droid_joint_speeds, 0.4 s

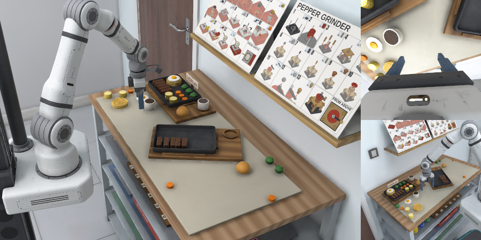R joints -42 25 114 0 41 46, 413 322 962, 1 0 -100, -6 -100 0, 89. Torso joints 519. Base. Camera 180 -1333 1968, 20 81 -55, 97 -24 0

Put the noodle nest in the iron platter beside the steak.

[-0.52, 0.27, -0.35, -0.01, 0.08, 0.33, 0.16, 0.000, 0.000, 0.000, 0.000]
